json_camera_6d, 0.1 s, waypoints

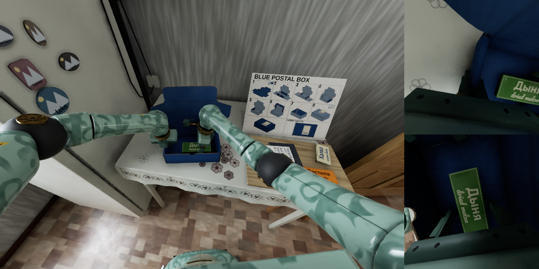R -13 59 700, -22 65 73, -3 -75 66, 80. L -165 53 701, -1 46 89, 100 -2 2, 9. Base. Head -6 49. Camera 1335, 0 -66 -75
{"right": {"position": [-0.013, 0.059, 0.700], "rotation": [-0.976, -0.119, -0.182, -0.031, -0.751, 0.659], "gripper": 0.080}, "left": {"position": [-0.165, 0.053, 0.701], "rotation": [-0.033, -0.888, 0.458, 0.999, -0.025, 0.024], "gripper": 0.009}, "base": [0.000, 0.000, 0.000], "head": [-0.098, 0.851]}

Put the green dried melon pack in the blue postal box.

{"right": {"position": [-0.013, 0.059, 0.700], "rotation": [-0.976, -0.119, -0.182, -0.030, -0.753, 0.657], "gripper": 0.080}, "left": {"position": [-0.165, 0.054, 0.702], "rotation": [-0.021, -0.888, 0.460, 1.000, -0.013, 0.020], "gripper": 0.000}, "base": [0.000, 0.000, 0.000], "head": [-0.087, 0.850]}
